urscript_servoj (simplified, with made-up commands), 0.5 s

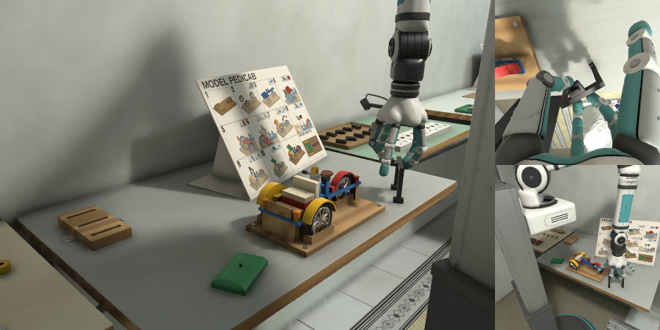R joints 29 67 118 -1 -6 100, 359 -166 87, 0 0 -100, -62 -79 0, 32, tips 0 -24 146, 102 -33 138, 14 19 146, -14 20 146, -102 -33 138. Torso joints 976. Base. Camera -358 525 388, 87 -38 -31, -41 -91 0
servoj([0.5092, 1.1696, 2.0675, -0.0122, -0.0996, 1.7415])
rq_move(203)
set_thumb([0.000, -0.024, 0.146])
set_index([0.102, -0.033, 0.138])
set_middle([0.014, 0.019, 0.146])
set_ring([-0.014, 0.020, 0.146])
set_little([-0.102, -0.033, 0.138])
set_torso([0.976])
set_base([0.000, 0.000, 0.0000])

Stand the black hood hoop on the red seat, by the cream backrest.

servoj([0.4400, 1.0037, 2.2243, -0.0050, -0.0898, 1.6548])
rq_move(227)
set_thumb([0.000, -0.017, 0.143])
set_index([0.089, -0.029, 0.145])
set_middle([0.011, 0.012, 0.143])
set_ring([-0.011, 0.015, 0.144])
set_little([-0.092, -0.030, 0.144])
